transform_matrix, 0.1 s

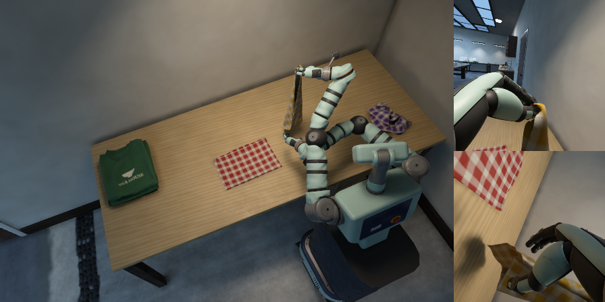R 531 117 971, 59 -57 -57, 70 72 0, 55, tips 13 5 104, 18 73 105, 3 73 105. L 650 72 1325, 83 29 -47, 13 -93 -34, 0, tips 11 -35 105, 18 -40 105, 4 -39 106. Base. Camera -220 658 2394, 50 -12 -86, -38 -92 -9
right matrix: -0.412 0.698 0.586 0.531 0.397 0.717 -0.574 0.117 -0.820 -0.004 -0.572 0.971; gripper: 0.055; thumb: 0.013 0.005 0.104; index: 0.018 0.073 0.105; middle: 0.003 0.073 0.105
left matrix: 0.537 0.127 0.834 0.650 -0.226 -0.931 0.288 0.072 0.813 -0.343 -0.471 1.325; gripper: 0.000; thumb: 0.011 -0.035 0.105; index: 0.018 -0.040 0.105; middle: 0.004 -0.039 0.106
base: 0.000 0.000 0.000

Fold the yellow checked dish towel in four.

right matrix: -0.413 0.697 0.586 0.531 0.397 0.717 -0.573 0.118 -0.820 -0.004 -0.573 0.971
left matrix: 0.537 0.127 0.834 0.650 -0.225 -0.931 0.287 0.072 0.813 -0.342 -0.471 1.325; thumb: 0.017 -0.068 0.087; index: 0.014 -0.019 0.093; middle: 0.004 -0.027 0.098
